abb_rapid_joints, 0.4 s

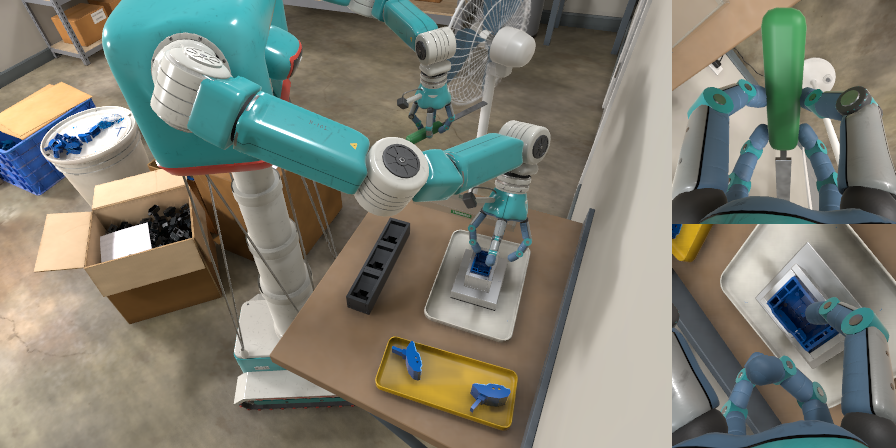R joints 59 26 -59 54 -129 104 149, 518 -298 103, -20 -42 -89, 37 80 -46, 72, tips 0 -102 102, 31 0 124, 0 -17 79, -32 0 123. L joints 61 28 -69 87 -113 86 -127, 450 93 123, 0 0 -100, -96 26 0, 33, tips 0 23 122, 24 0 122, 0 -24 122, -23 0 122. Torso joints 613. Base. Camera 279 -872 813, -7 69 -72, 99 0 -10
T_ROB_R: MoveAbsJ [58.9,26.3,-58.9,53.7,-129.0,103.9,149.3], vmax, fine, tool0;
T_ROB_R: g_MoveTo 71.6;
T_ROB_R: Set_thumb [0.0,-102.2,102.3];
T_ROB_R: Set_index [31.5,0.0,123.7];
T_ROB_R: Set_middle [0.0,-17.2,79.0];
T_ROB_R: Set_ring [-31.6,0.0,123.1];
T_ROB_L: MoveAbsJ [61.5,27.8,-68.5,87.1,-113.4,86.3,-127.0], vmax, fine, tool0;
T_ROB_L: g_MoveTo 33.1;
T_ROB_L: Set_thumb [0.0,22.6,122.3];
T_ROB_L: Set_index [23.8,0.0,122.1];
T_ROB_L: Set_middle [0.0,-24.0,122.1];
T_ROB_L: Set_ring [-23.1,0.0,122.0];
Set_torso [613.1];
Set_base [0.0,0.0,0.0];

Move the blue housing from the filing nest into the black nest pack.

T_ROB_R: MoveAbsJ [57.6,27.0,-59.0,55.7,-129.2,103.7,150.2], vmax, fine, tool0;
T_ROB_R: g_MoveTo 71.7;
T_ROB_R: Set_thumb [0.0,-101.7,101.8];
T_ROB_R: Set_index [32.1,0.0,123.9];
T_ROB_R: Set_middle [0.0,-17.3,79.6];
T_ROB_R: Set_ring [-32.0,0.0,123.5];
T_ROB_L: MoveAbsJ [61.6,27.6,-68.6,86.7,-113.4,86.3,-127.1], vmax, fine, tool0;
T_ROB_L: g_MoveTo 18.2;
T_ROB_L: Set_thumb [1.0,-1.6,109.1];
T_ROB_L: Set_index [-14.2,-3.0,93.1];
T_ROB_L: Set_middle [4.0,13.0,97.0];
T_ROB_L: Set_ring [11.9,-3.0,98.0];
Set_base [-1.8,-0.2,0.3];
